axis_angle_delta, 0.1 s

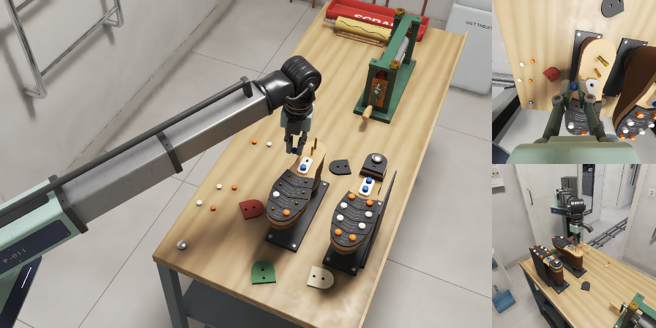R 725 527 208, 0 0 -100, 99 -13 0, 14. Base. Camera 740 -410 1210, -10 65 -75, 99 13 -1

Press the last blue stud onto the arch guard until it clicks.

position: 3.3 -1.4 0.1; rotation: -0.81 -0.58 -0.11 0.2; gripper: 0.0
base: 0.0 0.0 0.0
